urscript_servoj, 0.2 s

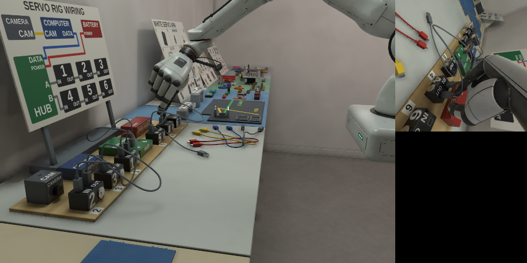R joints 24 52 70 -104 -76 49, 780 -133 93, 49 4 -87, -1 100 4, 3, tips 30 45 177, 30 86 178, 8 53 98, -14 52 85, -30 52 79. Torso joints 584. Base. Camera 393 976 344, 22 -94 -28, -97 -23 1
servoj([0.4229, 0.9085, 1.2179, -1.8189, -1.3234, 0.8559])
rq_move(250)
set_thumb([0.030, 0.045, 0.177])
set_index([0.030, 0.086, 0.178])
set_middle([0.008, 0.053, 0.098])
set_ring([-0.014, 0.052, 0.085])
set_little([-0.030, 0.052, 0.079])
set_torso([0.584])
set_base([0.000, 0.000, 0.0000])

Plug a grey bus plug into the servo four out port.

servoj([0.4237, 0.8902, 1.2470, -1.8211, -1.3214, 0.8471])
rq_move(249)
set_ring([-0.014, 0.051, 0.086])
set_little([-0.029, 0.052, 0.079])
set_base([0.000, 0.000, -0.0001])
